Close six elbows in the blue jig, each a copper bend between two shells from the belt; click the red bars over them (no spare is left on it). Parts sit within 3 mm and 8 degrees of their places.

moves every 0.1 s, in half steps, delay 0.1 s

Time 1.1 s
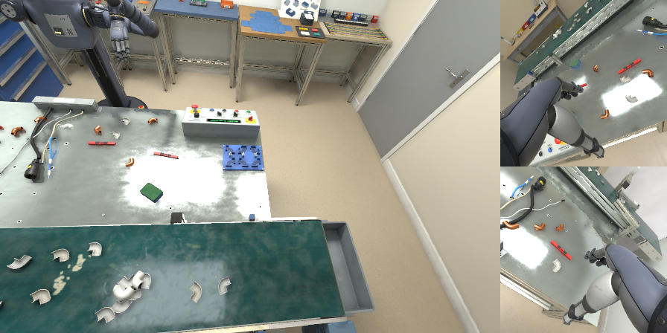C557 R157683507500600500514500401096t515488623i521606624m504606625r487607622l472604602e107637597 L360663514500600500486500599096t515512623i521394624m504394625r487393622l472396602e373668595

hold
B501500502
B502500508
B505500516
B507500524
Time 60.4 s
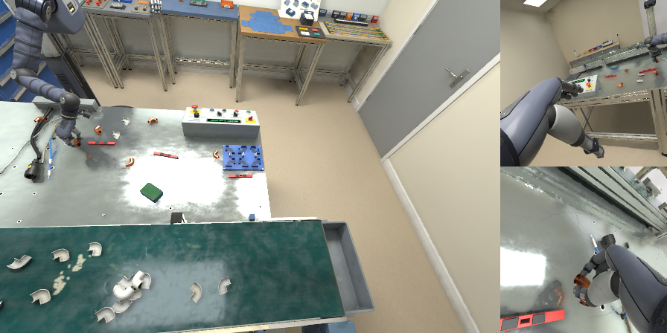C557 R307738422500600500460500408008t515531624i515564626m507544565r490542557l478541552e246691484 L361673661497582442454550573096t515512623i521394624m504394625r487393622l472396602e278664720

B544500496
B548500496
B553500496
B557500496
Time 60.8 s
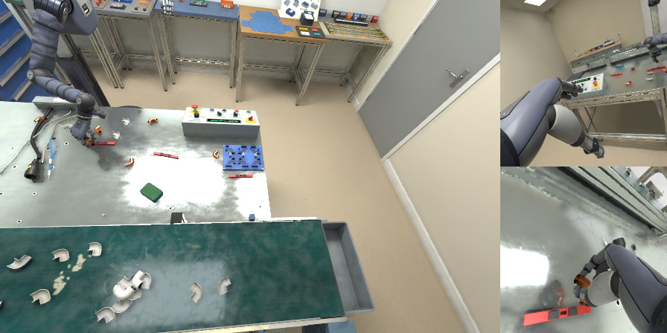C557 R325738424500600500459500409008t515531624i515564626m507544565r490542557l478541552e264691486 L380673663496582442454550574096t515512623i521394624m504394625r487393622l472396602e299664723

B560500495
B563500495
B566499495
B568499495
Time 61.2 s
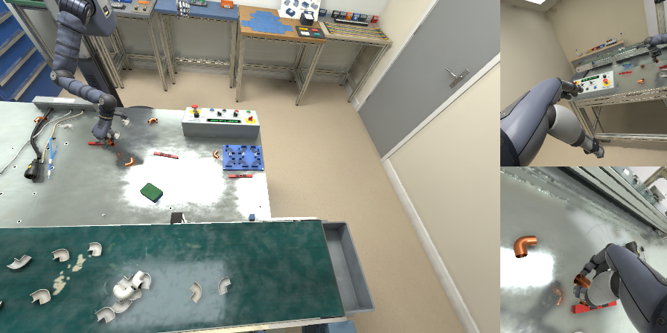C557 R349738426500600500458500409008t515531624i515564626m507544565r490542557l478541552e289691489 L408673664496582442455550574096t515512623i521394624m504394625r487393622l472396602e327664725

B570500496
B571500497
B571499494
B572499494
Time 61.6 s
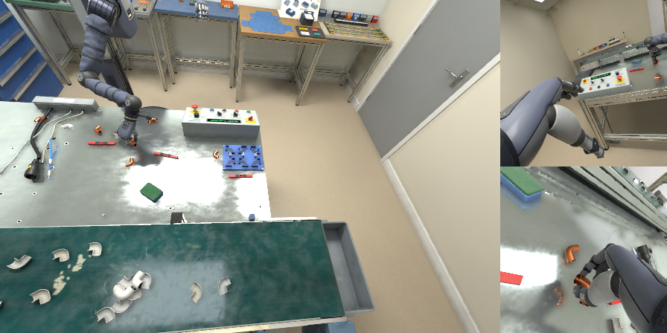C557 R377738428500600500457500410008t515531624i515564626m507544565r490542557l478541552e319691492 L439673666495582442456550575096t515512623i521394624m504394625r487393622l472396602e359664728

B572500496
B571500497
B570500495
B569499494
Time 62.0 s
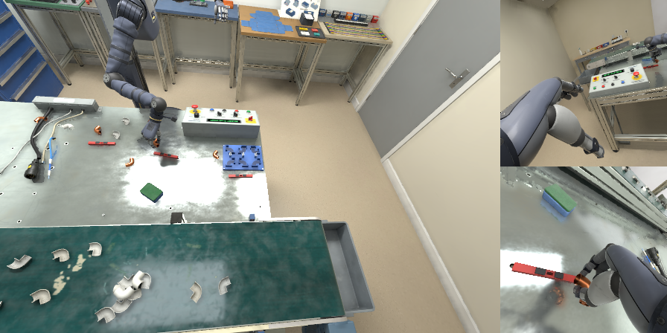C557 R407738430500600500455500411008t515531624i515564626m507544565r490542557l478541552e349691495 L472673666494582442458550575096t515512623i521394624m504394625r487393622l472396602e393664729

B567499494
B564500496
B560500498
B557500496
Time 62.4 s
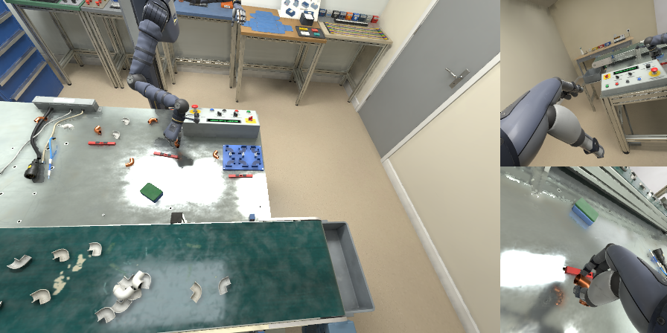C557 R434738431499600500454500411008t515531624i515564626m507544565r490542557l478541552e377691497 L503673666493582443459550576096t515512623i521394624m504394625r487393622l472396602e425664731

B554500496
B550500496
B545500496
Rt499507498i501493498 B540500497
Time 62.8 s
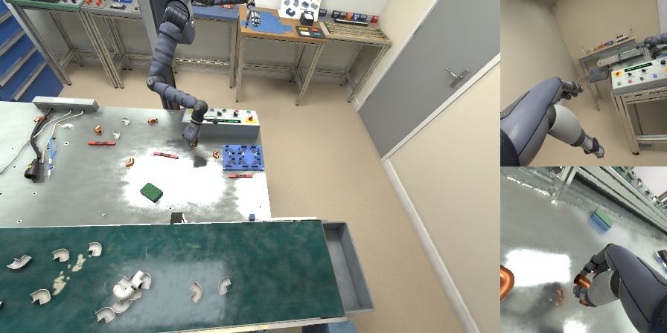C557 R456738432499600500453500412008t515531624i515564626m507544565r490542557l478541552e400691499 L528673666492581443460550577096t515512623i521394624m504394625r487393622l472396602e451664732

B535500497
B530500497
B524500498
B518500499
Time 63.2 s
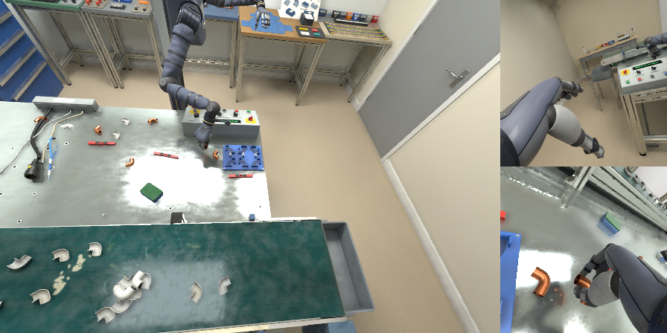C557 R470738432499600500452500412008t514531624i515563625m507544565r490542557l478541552e415691499 L545673666491581443460550577096t515512623i521394624m504394625r487393622l472396602e468664732

B513500499
B507500500
Rt501508498
hold
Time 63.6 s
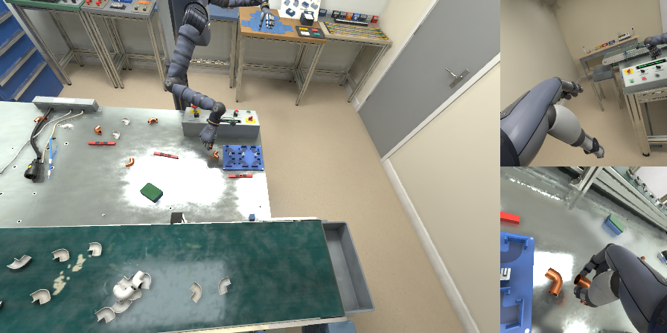C557 R476738432499600500452500413008t514531624i515563625m507544565r490542557l478541552e420691500 L551673666491581443461550577096t515512623i521394624m504394625r487393622l472396602e474664732

hold
hold
hold
hold
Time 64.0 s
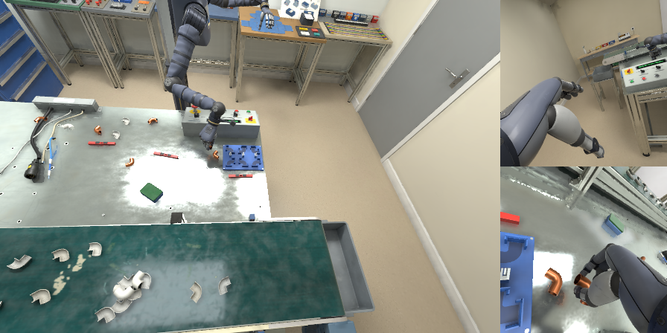C557 R476738432500600500452500412008t514531624i515564625m507544565r490542557l478541552e420691500 L551673666492582443461550577096t515512623i521394624m504394625r487393622l472396602e474664732

hold
R489514509
R481530518
R486542514
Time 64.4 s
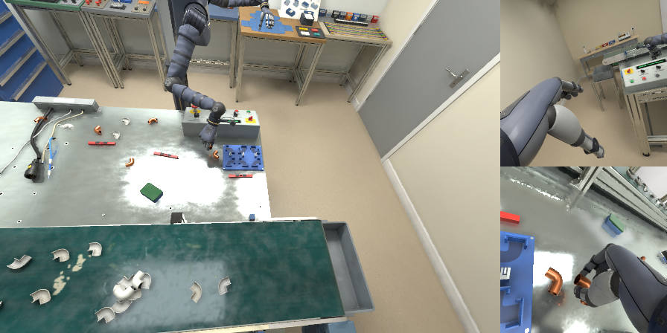C557 R475739433500600500452500412008t514531624i515564625m507544565r490542557l478541552e420691500 L551673666492582443460550577096t515512623i521394624m504394625r487393622l472396602e474664732

R495544504
R500536500
R502522499
R500514500
